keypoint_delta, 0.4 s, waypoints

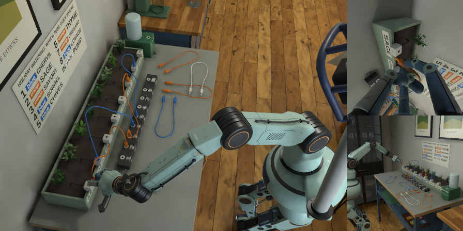R -286 1084 578, -71 57 41, -35 -79 50, 16, tips 0 27 102, 10 1 144, -11 1 144. Base. Camera 2072, 0 77 64, 100 -1 0

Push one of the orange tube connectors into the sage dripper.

R492518516465460489473479463t500500500i486498492m514499492
